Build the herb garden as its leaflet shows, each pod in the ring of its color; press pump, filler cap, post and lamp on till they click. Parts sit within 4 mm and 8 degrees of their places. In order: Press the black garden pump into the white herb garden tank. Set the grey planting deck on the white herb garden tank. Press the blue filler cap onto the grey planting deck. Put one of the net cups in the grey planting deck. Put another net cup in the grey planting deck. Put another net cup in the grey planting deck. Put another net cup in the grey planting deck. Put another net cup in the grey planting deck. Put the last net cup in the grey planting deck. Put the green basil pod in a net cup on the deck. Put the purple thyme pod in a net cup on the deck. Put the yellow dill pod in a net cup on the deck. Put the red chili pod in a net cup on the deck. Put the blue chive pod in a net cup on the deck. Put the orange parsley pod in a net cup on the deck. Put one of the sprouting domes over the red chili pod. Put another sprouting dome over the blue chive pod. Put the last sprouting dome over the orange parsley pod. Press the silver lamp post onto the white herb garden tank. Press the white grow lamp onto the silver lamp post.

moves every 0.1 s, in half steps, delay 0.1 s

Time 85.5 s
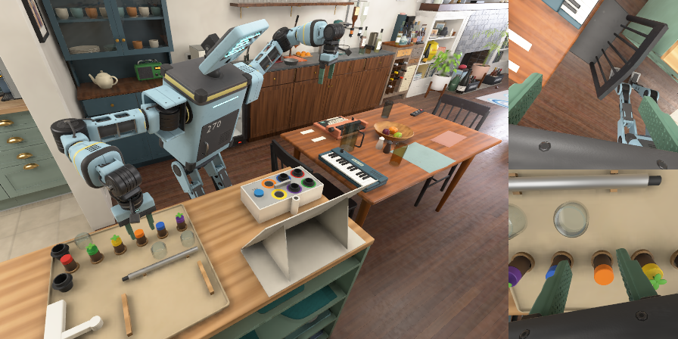C536 R412664385501600500425501434051e353600435 L594594576500600500442500419110e543555630

R409502440e492502511
R409504440
R411506441
R411506439500502500500
R411510439
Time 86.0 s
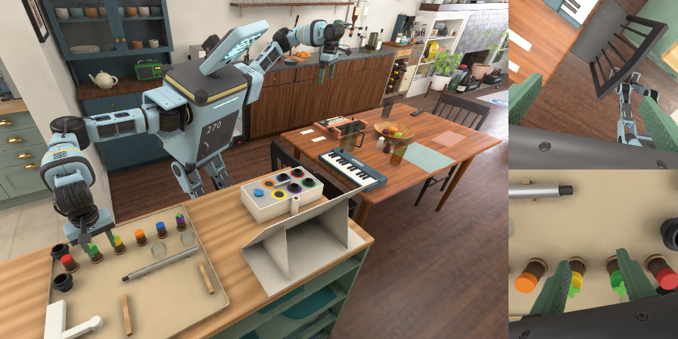C536 R387665369501600500424501435051e351600437 L594594576500600500442500419110e543556630

R413514440499502503500
R421516447
R437516457
R465510474
R489504490
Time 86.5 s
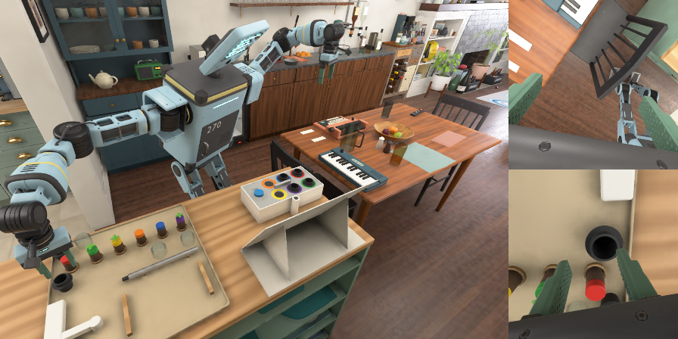C536 R365668354500600500423501436051e358603430 L594594575500600500442500419110e543556630

hold
hold
hold
hold
R502500499
hold
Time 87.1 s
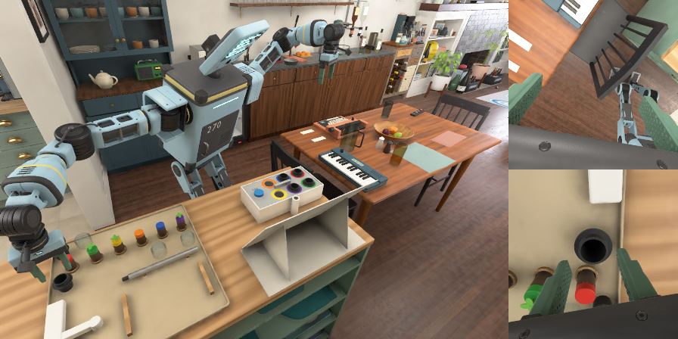C536 R364669353500600500423500436051e358603429 L594594575500600500442500419110e543556630

R502500499
hold
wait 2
R499516498
R499534498
R499542498
